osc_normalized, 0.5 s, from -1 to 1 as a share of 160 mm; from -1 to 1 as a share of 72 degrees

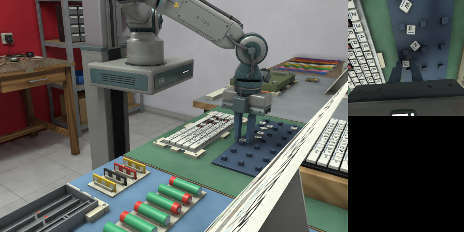R 539 -269 22, 1 1 -100, 99 -16 1, 21. Base. Camera 712 -971 324, -45 83 -33, 88 48 1

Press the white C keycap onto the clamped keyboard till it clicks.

[0.001, -0.001, -0.002, 0.000, 0.000, 0.000, 0.73, 0.000, 0.000, 0.000]
